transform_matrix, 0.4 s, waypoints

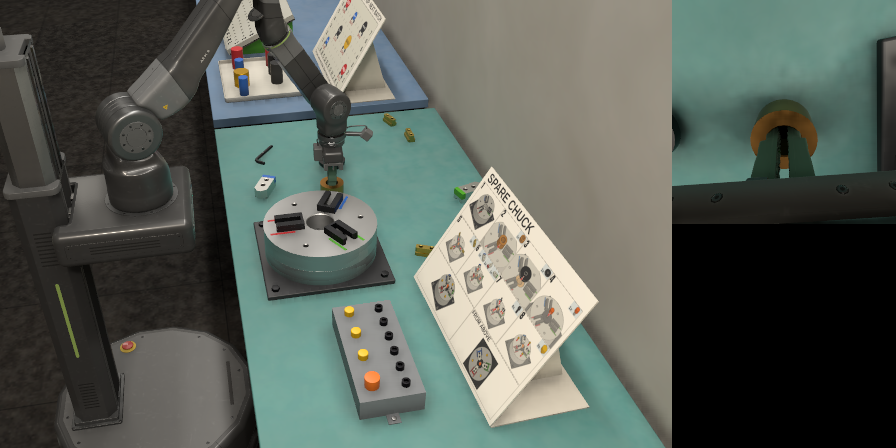R 523 82 31, 0 0 -100, -11 -99 0, 7. Base. Camera 230 -1480 1051, 15 80 -59, 98 -19 0
matrix: 0.994 -0.110 -0.001 0.523 -0.110 -0.994 -0.001 0.082 -0.001 0.001 -1.000 0.031; gripper: 0.007
base: 0.000 0.000 0.000

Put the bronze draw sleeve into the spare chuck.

matrix: 0.994 -0.109 0.003 0.516 -0.109 -0.994 0.000 0.060 0.003 -0.001 -1.000 0.111; gripper: 0.010
